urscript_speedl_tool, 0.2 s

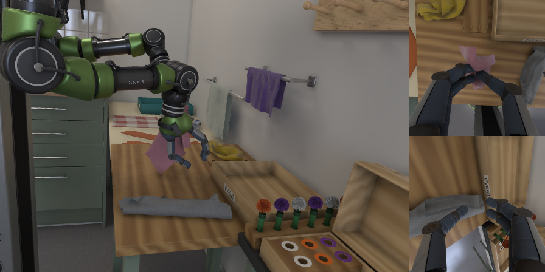R 5 319 858, 53 84 13, 83 -54 11, 33, tips 0 -26 146, 12 24 147, -12 24 147. L -72 233 1079, 34 93 12, 24 4 -97, 0, tips 0 7 143, 12 -8 145, -12 -8 145. Camera 455, 3 28 96, 99 -10 0

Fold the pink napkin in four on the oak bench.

speedl(in_tool([0.000, 0.000, 0.000, 0.00, 0.00, 0.00]), a=5) # right
rq_move(189) # right
set_thumb([0.000, 0.000, 0.000]) # right
set_index([0.000, 0.000, 0.000]) # right
set_middle([0.000, 0.000, 0.000]) # right
speedl(in_tool([0.075, -0.020, -0.086, -0.02, 0.40, 0.01]), a=5) # left
rq_move(255) # left
set_thumb([0.000, 0.000, 0.000]) # left
set_index([0.000, 0.000, 0.000]) # left
set_middle([0.000, 0.000, 0.000]) # left
